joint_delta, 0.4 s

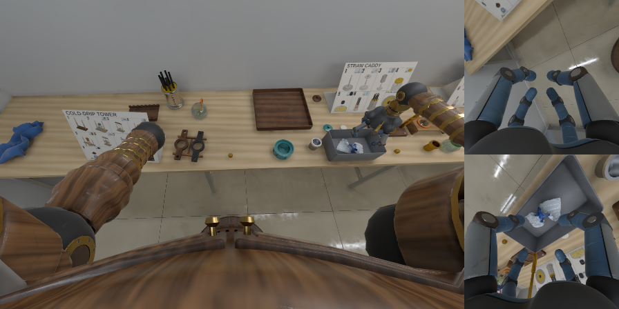R joints 83 75 -103 85 67 -74 6, 589 -706 185, 4 -13 -99, 100 2 4, 98, tips 0 -59 178, 59 0 179, 0 59 178, -59 0 179. L joints 1 55 123 140 -15 -106 -35, 205 611 213, 37 31 -87, 33 -93 -19, 38, tips 0 29 179, 29 0 179, 0 -29 179, -29 0 179. Torso joints 526. Base. Camera 99 -4 949, 45 -1 -89, -2 -100 0

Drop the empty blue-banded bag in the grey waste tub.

R546550532583540447512501t500500500i501500500m500501500r499500500 L499501501499500502500500t500500500i500500500m500500500r500500500 T501 B500500500
